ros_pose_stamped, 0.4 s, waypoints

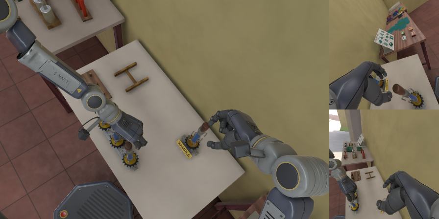R 476 -213 1391, -21 38 -90, 87 49 0, 24, tips 15 20 124, 15 74 125, 7 43 74, -10 40 66, -22 39 60. L 390 -14 1113, 2 -9 -100, -13 99 -9, 44, tips 15 -17 124, 24 -76 125, 6 -76 125, -10 -41 66, -21 -39 60. Base. Camera 232 -172 1946, 37 15 -92, 59 -80 10
right_pose: {position: {x: 0.4757, y: -0.2128, z: 1.3912}, orientation: {x: -0.492, y: -0.842, z: -0.112, w: 0.190}}
right_gripper: {position: 0.0235}
right_thumb: {thumb_x: 0.0146, thumb_y: 0.0199, thumb_z: 0.1242}
right_index: {index_x: 0.0152, index_y: 0.0739, index_z: 0.1251}
right_middle: {middle_x: 0.0066, middle_y: 0.0430, middle_z: 0.0736}
right_ring: {ring_x: -0.0098, ring_y: 0.0401, ring_z: 0.0657}
right_little: {little_x: -0.0217, little_y: 0.0394, little_z: 0.0595}
left_pose: {position: {x: 0.3898, y: -0.0143, z: 1.1127}, orientation: {x: -0.068, y: 0.997, z: -0.046, w: 0.005}}
left_gripper: {position: 0.0442}
left_thumb: {thumb_x: 0.0148, thumb_y: -0.0170, thumb_z: 0.1241}
left_index: {index_x: 0.0236, index_y: -0.0764, index_z: 0.1252}
left_middle: {middle_x: 0.0062, middle_y: -0.0759, middle_z: 0.1249}
left_ring: {ring_x: -0.0101, ring_y: -0.0407, ring_z: 0.0658}
left_little: {little_x: -0.0212, little_y: -0.0394, little_z: 0.0596}
base: {forward: 0.0000, left: 0.0000, turn_left: 0.000}

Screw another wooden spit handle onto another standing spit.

right_pose: {position: {x: 0.4756, y: -0.2118, z: 1.3914}, orientation: {x: -0.492, y: -0.842, z: -0.112, w: 0.190}}
right_gripper: {position: 0.0237}
right_thumb: {thumb_x: 0.0148, thumb_y: 0.0199, thumb_z: 0.1242}
right_index: {index_x: 0.0151, index_y: 0.0729, index_z: 0.1251}
right_middle: {middle_x: 0.0062, middle_y: 0.0435, middle_z: 0.0734}
right_ring: {ring_x: -0.0098, ring_y: 0.0401, ring_z: 0.0656}
right_little: {little_x: -0.0212, little_y: 0.0393, little_z: 0.0589}
left_pose: {position: {x: 0.4537, y: 0.0161, z: 1.1231}, orientation: {x: -0.311, y: 0.939, z: -0.142, w: 0.046}}
left_gripper: {position: 0.0443}
left_thumb: {thumb_x: 0.0148, thumb_y: -0.0169, thumb_z: 0.1241}
left_index: {index_x: 0.0236, index_y: -0.0766, index_z: 0.1252}
left_middle: {middle_x: 0.0062, middle_y: -0.0760, middle_z: 0.1249}
left_little: {little_x: -0.0217, little_y: -0.0395, little_z: 0.0591}
base: {forward: -0.0002, left: -0.0001, turn_left: -0.001}
